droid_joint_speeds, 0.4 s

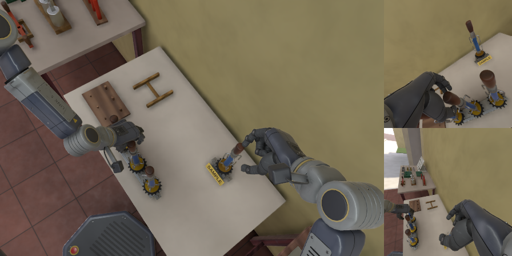R joints 58 79 -50 91 100 -91 12, 475 -212 1392, -21 37 -90, 87 49 0, 24, tips 15 20 124, 15 74 125, 7 43 74, -10 40 66, -22 39 60. L joints 31 87 -135 114 18 -55 110, 409 96 1058, 0 -1 -100, -98 21 0, 37, tips 15 -20 124, 24 -73 125, 6 -72 125, -10 -40 66, -22 -39 59. Torso joints 829. Base. Camera 232 -172 1946, 37 15 -92, 59 -80 10

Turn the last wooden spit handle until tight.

[0.00, 0.00, 0.00, 0.01, 0.00, 0.00, 0.01, 0.75, 0.000, 0.000, 0.000, 0.000, 0.000, 0.000, 0.000, 0.000, 0.000, 0.000, 0.000, 0.000, 0.000, 0.000, 0.000, -0.20, -0.31, 0.30, -0.09, 0.33, -0.87, 0.47, 0.61, 0.000, 0.000, 0.000, 0.000, 0.000, 0.000, 0.000, 0.000, 0.000, 0.000, 0.000, 0.000, 0.000, 0.000, 0.000, 0.000, 0.000, 0.000, 0.000]
